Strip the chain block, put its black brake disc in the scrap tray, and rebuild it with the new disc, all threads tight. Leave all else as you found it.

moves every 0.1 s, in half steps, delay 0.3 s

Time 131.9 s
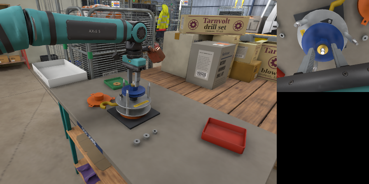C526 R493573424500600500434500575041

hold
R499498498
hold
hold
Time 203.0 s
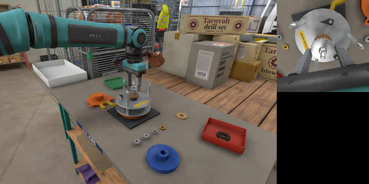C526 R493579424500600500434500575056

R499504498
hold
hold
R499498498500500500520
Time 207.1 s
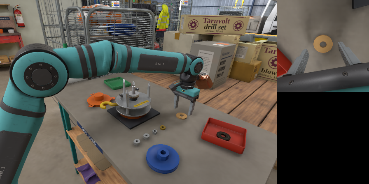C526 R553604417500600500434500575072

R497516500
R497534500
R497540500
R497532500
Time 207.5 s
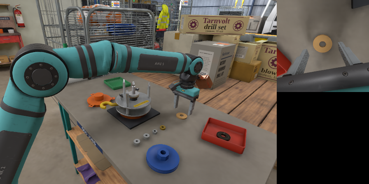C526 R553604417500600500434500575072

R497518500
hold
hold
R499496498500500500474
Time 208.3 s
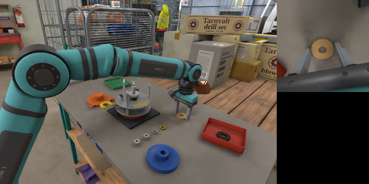C526 R553611417500600500434500575052

R497498500502500499494
hold
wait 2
R496472501
R494444502
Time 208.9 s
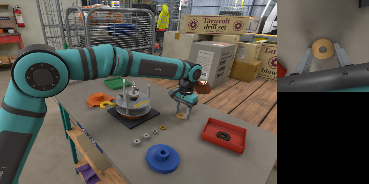C526 R553611417500600500434500575051

R488416502
R480404501
R470400502
R459402503
R447408505
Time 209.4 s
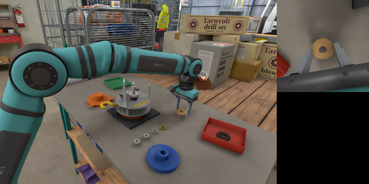C526 R553603417500600501434500575051

R438416507
R428418508
R418424508
R407428507
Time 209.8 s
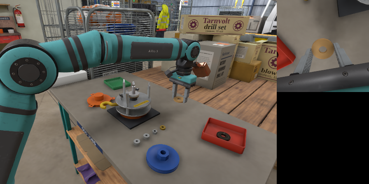C526 R546586418500600500434500575051

R396432509
R384438511
R375442513
R370452512
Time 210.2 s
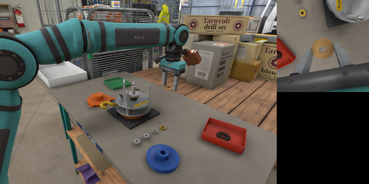C526 R532572420500600500434500575051

R372462513
R391486510
R415506508
R447528505
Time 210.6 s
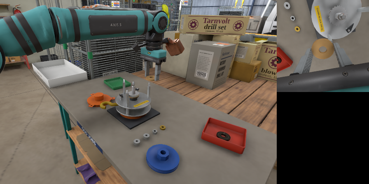C526 R510562422501600500434500575051

R472538500
R489530499
hold
R499498498500500500500
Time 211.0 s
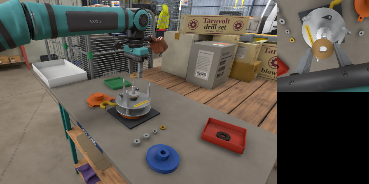C526 R494562424500600500434500575051

hold
hold
hold
hold
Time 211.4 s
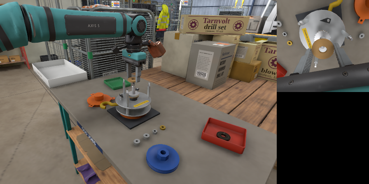C526 R493566424500600500434500575051

hold
R500498497
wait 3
R497522500
R497546500
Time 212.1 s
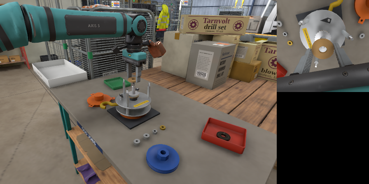C526 R493566424500600500434500575051

R499568498
R499570498
R497560497
R497544497
R499524498
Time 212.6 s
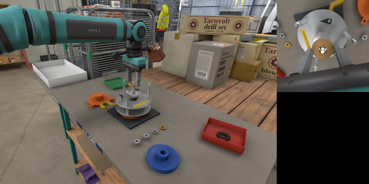C526 R493573424500600500434500575051

hold
hold
hold
R499498498500500500521
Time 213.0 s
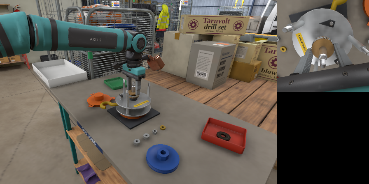C526 R493583424500600500434500575051

hold
hold
hold
R499484498
R499462498
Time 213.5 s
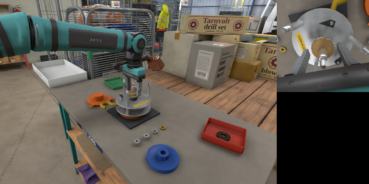C526 R493583424500600500434500575073

R499434498
R499414496
R502406490500500500486
R506412479
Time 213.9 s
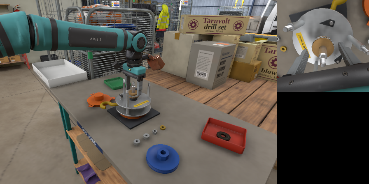C526 R493581424500600500434500575073

R510426468
R515440456
R521454441
R527466426
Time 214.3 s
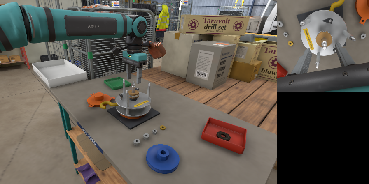C526 R493565422500600500434500575059

R531480412
R536492402
R541506390
R545518379
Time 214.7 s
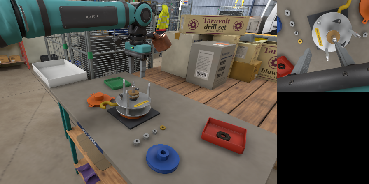C526 R497556412500600500434500575059

R549532371
R547540372
R544548378
R540552389
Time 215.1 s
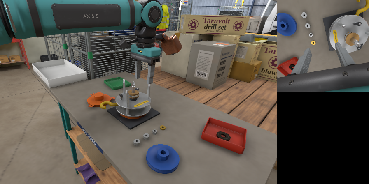C526 R504557393499600501434499575059

R536558400
R531564412
R527570426
R523576437
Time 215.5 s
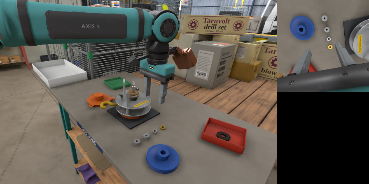C526 R513565371499600501434499575059

R517582449
R512588461
R506582476
R503568487
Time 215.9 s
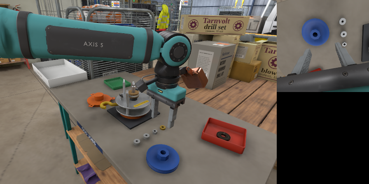C526 R518578356499600501434499575059

R499544496
R496522498
hold
R497498500
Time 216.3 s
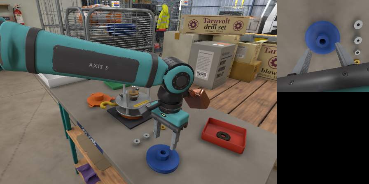C526 R520594351499600500434499575059

hold
hold
hold
hold
R496498501
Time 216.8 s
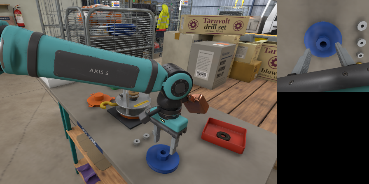C526 R520597350500600500434500575059

hold
hold
R498496501
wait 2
R497524500500502500500
R497548500
R497558500500502500500
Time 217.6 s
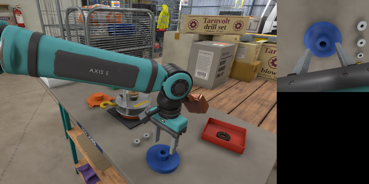C526 R520597351500600500434500575059

R498544501
R497524500
R497510500
hold
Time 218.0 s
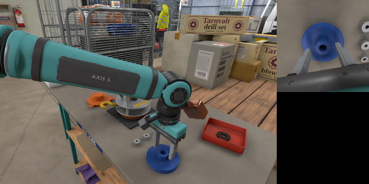C526 R520604351499600500435500576059

hold
R498496501499500498460
R498496501500500500460
R497498500500500500460
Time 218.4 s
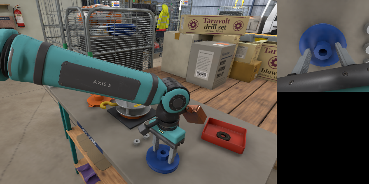C526 R520607351500600500435500576059

R497498500500500500463
hold
hold
R496476501500482500500
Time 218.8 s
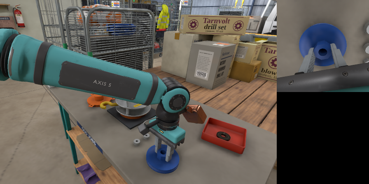C526 R520607351500600500435500576038

R495452504500460500500
R493426511502434499500
R491416520502418499500
R484414531500410500500
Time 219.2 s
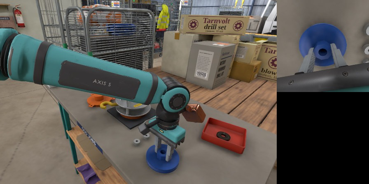C526 R520606351500600500431500572038

R481416542500408500500
R477420553500408500500
R474424563501408502500
R469426575500408500500
